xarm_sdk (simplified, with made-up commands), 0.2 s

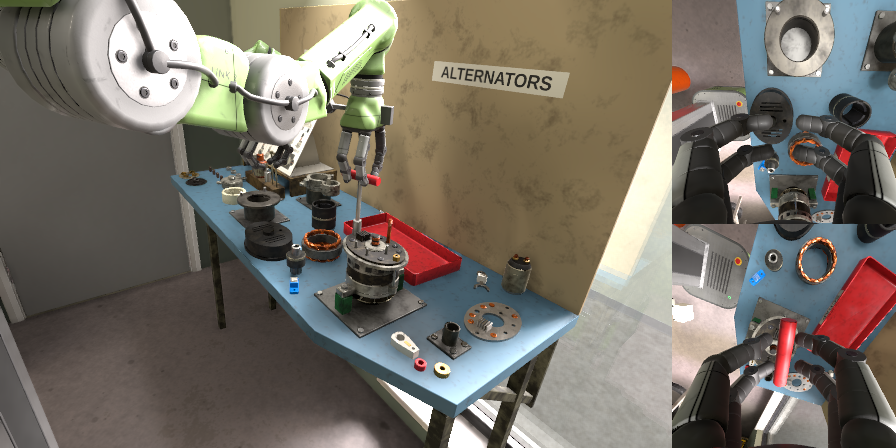R 531 11 265, 0 0 -100, 91 42 0, 24, tips 19 -20 147, 18 20 146, -18 20 147, -18 -20 146. L 486 336 194, 0 -1 -100, 100 0 0, 22, tips 18 19 131, 18 -19 130, -18 -18 130, -18 18 130. Base. Camera 68 -541 500, 54 72 -43, 81 -58 4
right.set_servo_cartesian([531.2, 10.6, 264.8, 179.7, 0.0, 114.7])
right.set_gripper_position(163)
right.move_thumb(18.6, -19.8, 146.8)
right.move_index(18.4, 20.3, 146.3)
right.move_middle(-18.4, 20.1, 146.8)
right.move_ring(-18.4, -20.3, 146.4)
left.set_servo_cartesian([486.5, 336.5, 193.8, 180.0, 0.4, 89.9])
left.set_gripper_position(148)
left.move_thumb(18.4, 18.9, 130.5)
left.move_index(18.4, -19.1, 130.3)
left.move_middle(-18.4, -18.4, 130.3)
left.move_ring(-18.4, 18.3, 130.3)
base.move(0.0, 0.0, 0.0)

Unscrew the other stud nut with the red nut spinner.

right.set_servo_cartesian([530.7, 10.4, 264.0, 179.9, 0.0, 142.3])
right.set_gripper_position(159)
right.move_thumb(18.6, -19.9, 146.9)
right.move_index(18.4, 20.0, 146.2)
right.move_middle(-18.4, 20.3, 146.8)
right.move_ring(-18.4, -19.4, 146.2)
left.set_servo_cartesian([486.3, 336.7, 193.8, 180.0, 0.4, 89.9])
left.set_gripper_position(147)
left.move_thumb(18.4, 18.9, 130.4)
left.move_index(18.4, -19.4, 130.5)
left.move_middle(-18.4, -17.8, 130.4)
left.move_ring(-18.4, 17.7, 130.4)
base.move(0.0, 0.1, 0.0)
